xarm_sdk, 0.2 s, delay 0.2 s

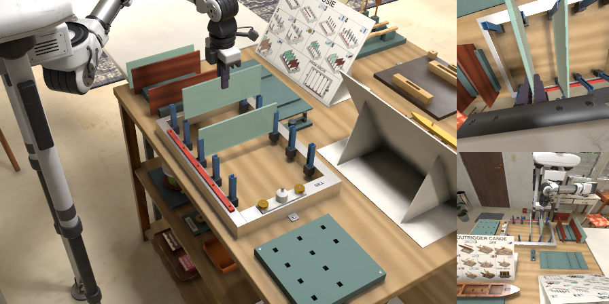R 613 -136 207, 0 0 -100, -1 -100 0, 6. Base. Camera 12 -1184 992, 38 65 -65, 86 -51 0
arm.set_servo_cartesian([612.9, -136.3, 206.8, 179.9, -0.3, -0.4])
arm.set_gripper_position(45)
base.move(0.0, 0.0, 0.0)

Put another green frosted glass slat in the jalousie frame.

arm.set_servo_cartesian([613.7, -137.5, 202.2, 179.5, 0.0, -0.9])
arm.set_gripper_position(0)
base.move(0.1, -0.1, 0.0)
